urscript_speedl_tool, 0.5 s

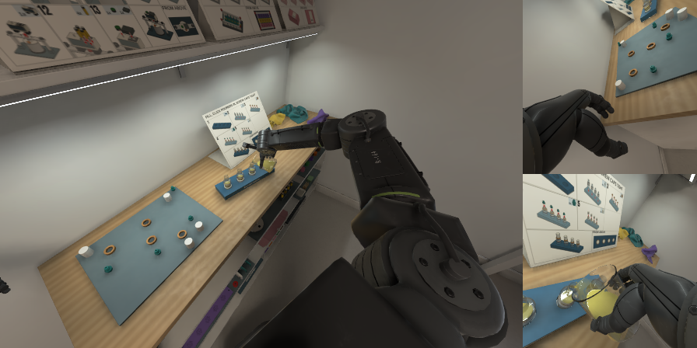R 11 508 617, -13 99 5, 27 -1 96, 62, tips 13 4 104, 18 78 105, 4 79 105, -11 79 102, -23 74 92. L -664 522 85, 0 100 0, -9 0 -100, 50, tips 13 -8 105, 20 -71 105, 5 -71 105, -8 -34 56, -18 -33 50. Base. Head -35 44. Camera 1484, 0 69 72, 100 0 0

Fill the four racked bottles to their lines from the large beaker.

speedl(in_tool([-0.061, 0.100, -0.021, 0.03, 0.08, -0.15]), a=5) # right
rq_move(106) # right
set_thumb([0.003, 0.000, -0.002]) # right
set_index([0.000, 0.000, 0.000]) # right
set_middle([0.000, 0.000, 0.000]) # right
set_ring([0.000, 0.000, 0.000]) # right
set_little([0.000, 0.000, 0.000]) # right
speedl(in_tool([0.000, 0.000, 0.000, 0.00, 0.00, 0.00]), a=5) # left
rq_move(95) # left
set_thumb([0.000, 0.000, 0.000]) # left
set_index([0.000, 0.000, 0.000]) # left
set_middle([0.000, 0.000, 0.000]) # left
set_ring([0.000, 0.000, 0.000]) # left
set_little([0.000, 0.000, 0.000]) # left
set_base([0.000, 0.000, 0.000])
set_head([0.00, 0.00])
